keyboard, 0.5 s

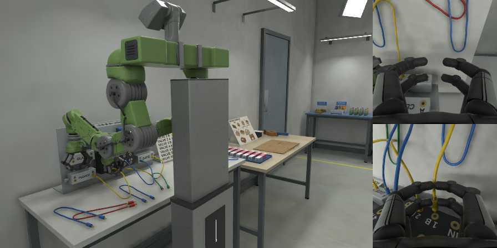R -406 505 1417, 31 88 36, -59 48 -65, 0, tips 19 -8 132, 18 7 131, -18 10 129, -18 -12 129. L -539 408 1191, 0 100 1, -65 0 -76, 26, tips 19 21 130, 18 -21 131, -18 -21 131, -18 21 131. Base. Camera 578, 0 16 99, 100 2 0

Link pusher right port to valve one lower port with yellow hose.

R> a10 r1 w9 i1 q1 j1
